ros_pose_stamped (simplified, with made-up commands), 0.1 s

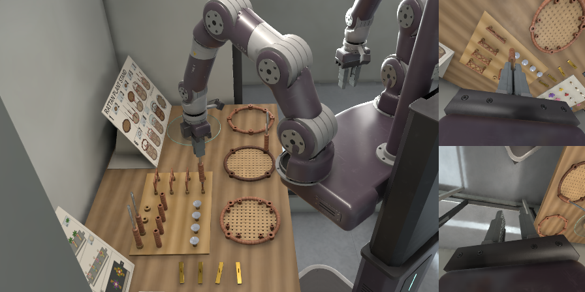R 290 -274 309, 0 0 -100, 34 94 0, 30. L 415 256 223, 0 1 -100, -99 16 1, 7. Base. Camera -391 744 1010, 63 -44 -63, -61 -79 -5
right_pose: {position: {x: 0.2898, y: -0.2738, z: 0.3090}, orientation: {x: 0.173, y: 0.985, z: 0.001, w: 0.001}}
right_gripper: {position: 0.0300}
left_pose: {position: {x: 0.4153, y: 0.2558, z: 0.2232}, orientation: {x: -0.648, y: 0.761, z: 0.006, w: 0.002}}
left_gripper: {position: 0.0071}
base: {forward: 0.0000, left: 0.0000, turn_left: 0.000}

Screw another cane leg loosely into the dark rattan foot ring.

right_pose: {position: {x: 0.2896, y: -0.2741, z: 0.3090}, orientation: {x: 0.173, y: 0.985, z: 0.002, w: 0.002}}
left_pose: {position: {x: 0.4015, y: 0.1897, z: 0.2095}, orientation: {x: -0.736, y: 0.677, z: 0.001, w: -0.002}}
left_gripper: {position: 0.0000}
base: {forward: -0.0001, left: 0.0001, turn_left: 0.000}
